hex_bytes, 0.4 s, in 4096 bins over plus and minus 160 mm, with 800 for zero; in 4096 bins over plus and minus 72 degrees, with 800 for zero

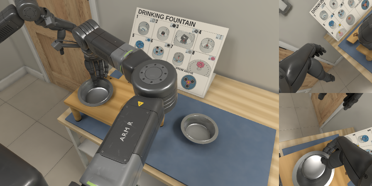R -184 540 601, 5 95 -31, -16 31 94, 4, tips 15 34 123, 22 52 125, 4 52 123, -11 47 120, -27 53 108. L -289 481 747, 0 100 0, -71 0 -70, 85, tips 15 3 125, 21 -97 126, 4 -96 126, -13 -97 121, -28 -96 106. Base. Camera 681, -2 71 70, 100 2 0

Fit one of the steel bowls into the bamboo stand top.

7FD8197E08008008009197FF7448107FF93F80880190C8227EF98280B8018FC8128008008008008008001D1800800800800800800800800800800800800800800800800800800
